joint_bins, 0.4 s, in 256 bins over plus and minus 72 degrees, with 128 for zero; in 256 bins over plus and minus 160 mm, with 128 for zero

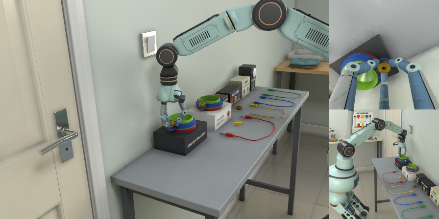R joints -45 48 62 -7 64 -3, 438 455 111, 0 1 -100, 63 78 0, 24, tips 0 -20 145, 17 10 146, -17 10 145. Torso joints 250. Base. Camera -484 1140 566, 77 -55 -33, -60 -80 -5

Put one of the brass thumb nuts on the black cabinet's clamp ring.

128 127 127 128 129 128 54 128 123 129 134 131 130 122 131 130 128 128 128 128
